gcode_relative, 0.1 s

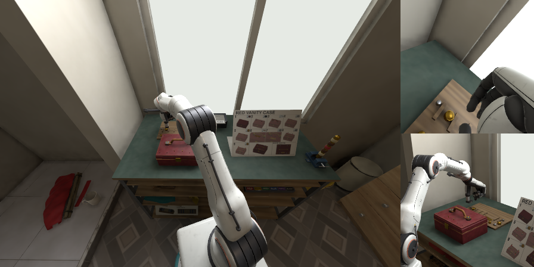R 843 130 83, 1 2 -100, 99 -17 0, 12, tips 24 43 155, 24 91 157, 9 61 105, -14 57 94, -31 56 84. Base. Camera 22 132 708, 70 -22 -68, -30 -95 0

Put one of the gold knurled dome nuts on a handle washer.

G91 G1 X4.5 Y2.2 Z-11.7 A-0.6 B-0.2 C-1.2 S12.4
